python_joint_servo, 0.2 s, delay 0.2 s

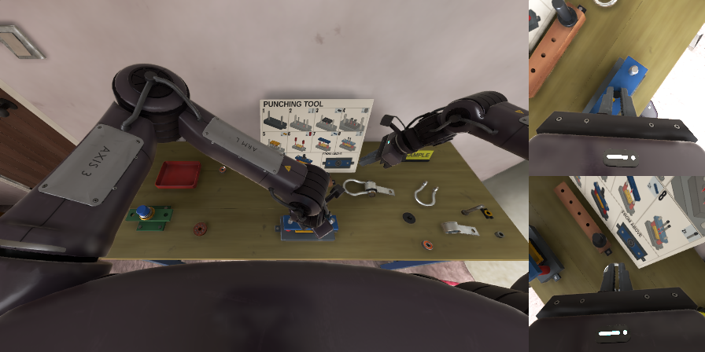R joints 105 75 -115 96 -58 17 -124, 508 -357 154, 23 35 -91, 85 -53 0, 7. L joints 96 -7 -112 108 -52 -19 -39, 312 -168 100, 19 -34 -92, -87 -50 0, 13. Torso joints 774. Base. Head 0 57. Camera 125 -3 652, 54 0 -84, 0 -100 0
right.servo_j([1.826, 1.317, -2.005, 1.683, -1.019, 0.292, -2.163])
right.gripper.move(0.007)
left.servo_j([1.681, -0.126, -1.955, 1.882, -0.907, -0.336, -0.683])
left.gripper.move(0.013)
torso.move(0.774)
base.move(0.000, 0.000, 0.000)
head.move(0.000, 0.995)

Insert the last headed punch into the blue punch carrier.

right.servo_j([1.826, 1.316, -2.004, 1.682, -1.020, 0.293, -2.164])
right.gripper.move(0.008)
left.servo_j([1.680, -0.126, -1.955, 1.881, -0.908, -0.334, -0.684])
left.gripper.move(0.028)
head.move(0.002, 0.992)
